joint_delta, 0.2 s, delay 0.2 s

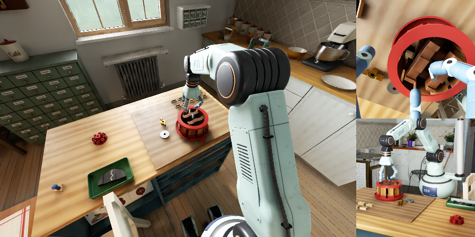R joints 7 29 78 1 63 164, 554 -64 156, 1 0 -100, -99 -16 -1, 75, tips 0 -73 147, 27 16 138, -28 16 138. Torso joints 237. Base. Camera 50 184 664, 64 -22 -73, -33 -94 0

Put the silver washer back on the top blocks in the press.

R500500500500500500553t500491501i536521511m464521511 B500500500
